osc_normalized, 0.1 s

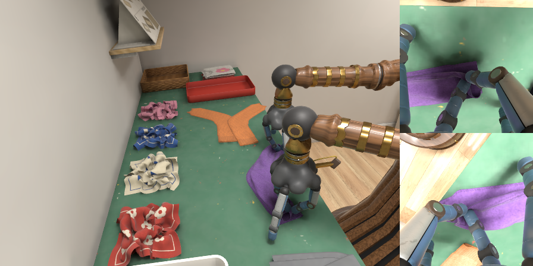R 461 -174 28, 0 0 -100, 99 -10 0, 0, tips 0 -11 177, 116 0 177, 1 6 180, -116 0 177. L 526 121 28, 0 0 -100, -72 69 0, 0, tips 0 11 177, 116 0 177, -3 -5 180, -116 0 177. Base. Camera 769 649 644, -1 -85 -52, -99 7 -10

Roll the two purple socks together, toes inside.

[0.000, -0.005, 0.008, 0.000, 0.000, 0.000, 1.00, 0.000, -0.106, 0.043, 0.051, 0.000, -0.032, 0.000, 0.169, 0.075, -0.051, 0.000, -0.032, 0.000, 0.000, 0.000, 0.000, 0.000, 0.000, 0.97, 0.000, 0.106, 0.044, 0.060, 0.000, -0.045, 0.000, -0.188, 0.087, -0.040, 0.000, -0.020, 0.000, 0.000, 0.000]
